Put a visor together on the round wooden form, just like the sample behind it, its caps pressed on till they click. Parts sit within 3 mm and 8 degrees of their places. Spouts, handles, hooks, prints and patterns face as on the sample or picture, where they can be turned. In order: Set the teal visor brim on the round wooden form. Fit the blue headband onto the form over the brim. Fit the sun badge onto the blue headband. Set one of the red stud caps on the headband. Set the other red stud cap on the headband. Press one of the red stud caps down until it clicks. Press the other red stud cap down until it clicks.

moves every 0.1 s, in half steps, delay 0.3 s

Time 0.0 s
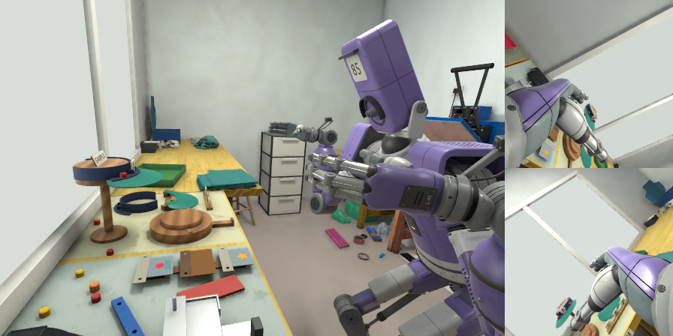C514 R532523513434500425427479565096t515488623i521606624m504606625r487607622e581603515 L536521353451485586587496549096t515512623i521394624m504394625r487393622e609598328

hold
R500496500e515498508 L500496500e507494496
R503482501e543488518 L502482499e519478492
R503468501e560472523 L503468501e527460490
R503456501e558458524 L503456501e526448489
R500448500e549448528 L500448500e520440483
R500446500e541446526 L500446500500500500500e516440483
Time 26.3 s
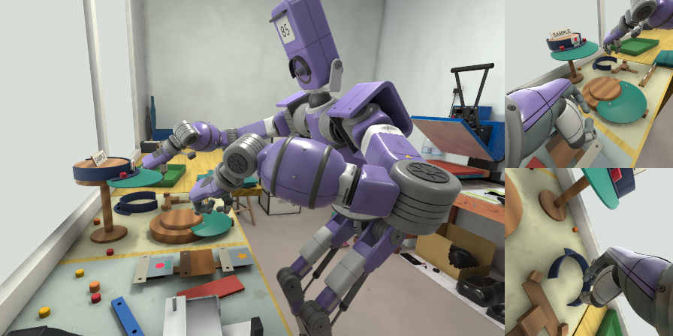C514 R411572480477588540416503445020t515529624i524564625m506565625r490540566e477540540 L478567400512591540596500473003t518466606i519440607m507456574r490460566e565534347

L501500502
hold
hold
R477506503
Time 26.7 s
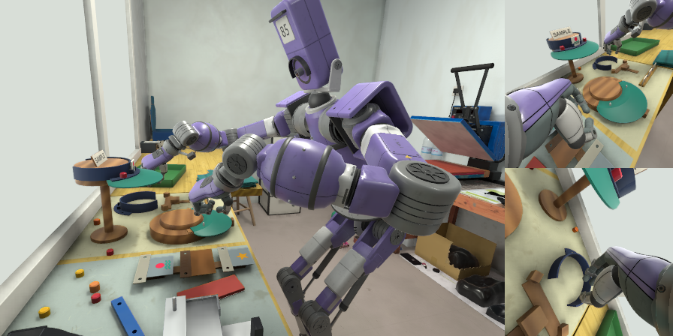C514 R411573480477588540416503445020t515529624i524564625m506565625r490540566e477540539 L478567400512591541596500473003t518466606i519440607m507456574r490460566e565534347

R450512504
R429516486
R417520463
R421522449503500501500
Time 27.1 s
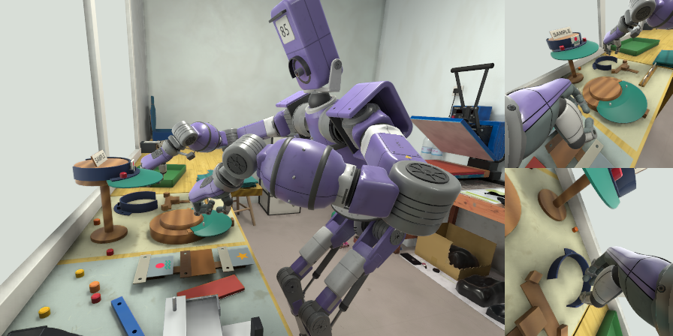C514 R406574480477588540416503445020t515529624i524564625m506565625r490540566e476540537 L478567400512591541596500473003t518466606i519440607m507456574r490460566e565534347

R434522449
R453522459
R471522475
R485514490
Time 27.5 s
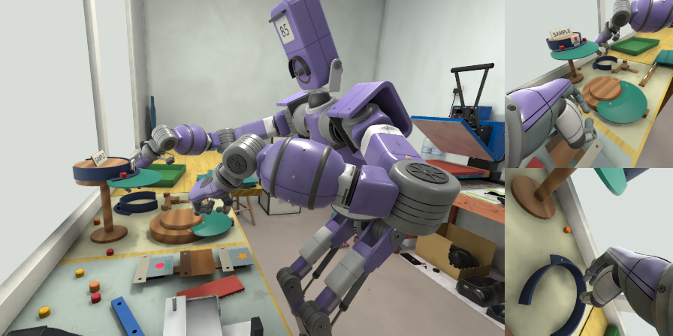C514 R391578472478588542416504446020t515529624i524564625m506565625r490540566e472538518 L478567400512591540596500473003t518466606i519440607m507456574r490460566e565534347

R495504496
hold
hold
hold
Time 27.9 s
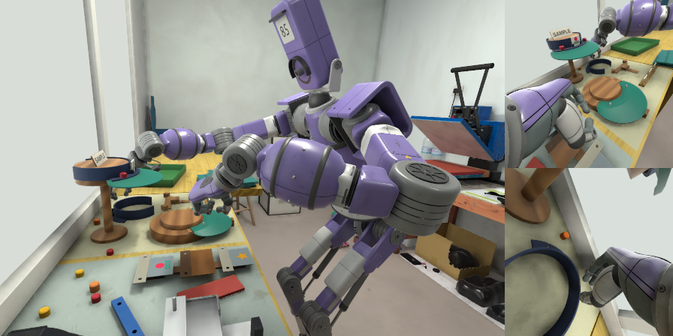C514 R385582468477588542416504446020t515529624i524564625m506565625r490540566e472538512 L478567400512591541596500473003t518466606i519440607m507456574r490460566e565534347

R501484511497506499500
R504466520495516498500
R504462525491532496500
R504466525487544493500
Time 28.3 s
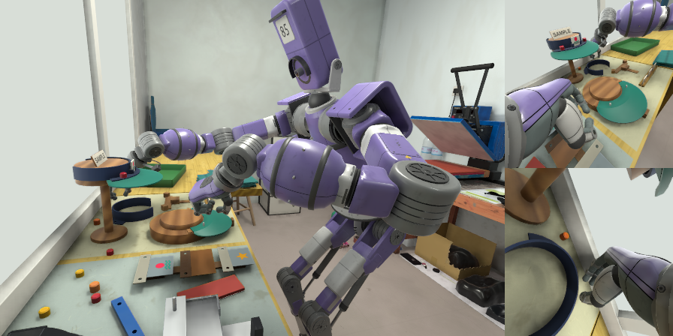C514 R386581468478588541415503447020t515529624i524564625m506565625r490540566e472537512 L478567400512591541596500473003t518466606i519440607m507456574r490460566e565534347

R504466525486550494500e493474488
R504464525486550496500e493472490
R507466526485552497500
R508468528484552499500
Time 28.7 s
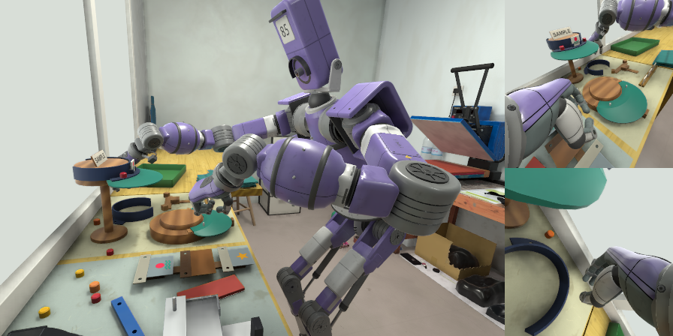C514 R387574473490592538405503469020t515529624i524564625m506565625r490540566e470533512 L478567400512591541596500473003t518466606i519440607m507456574r490460566e565534347

R508468528485550501500
R510474527485550501500
R512492518485550501500
R511514508486550503500
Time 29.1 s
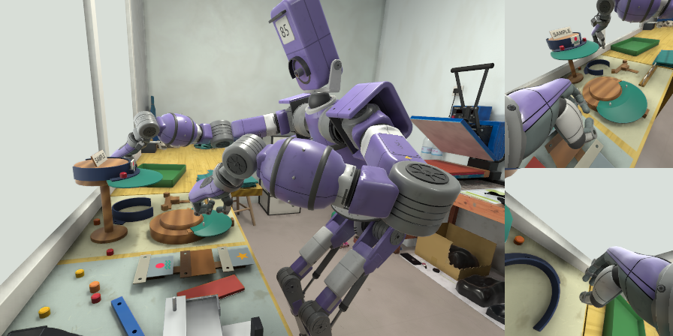C514 R389566479505596528400503507020t515529624i524564625m506565625r490540566e469529511 L478567400512591541596500473003t518466606i519440607m507456574r490460566e565534347

R507530496488552507500
R503538489487552509500
R501538486487550509500
R501538484488550511500
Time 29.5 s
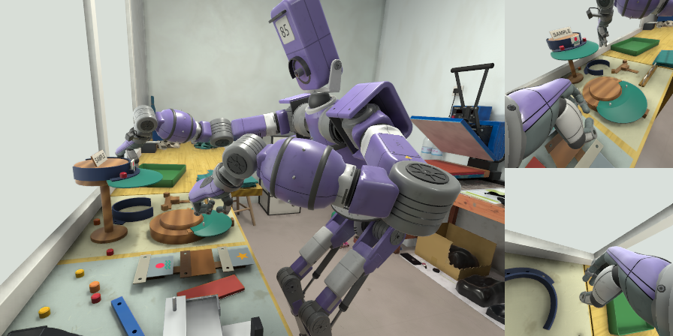C514 R391566481510599513410504544020t515529624i524564625m506565625r490540566e470530507 L478567400512591541596500473003t518466606i519440607m507456574r490460566e565534347

R501532484490544510500
R501532486493538508500
R501530486497522506500
R500530487
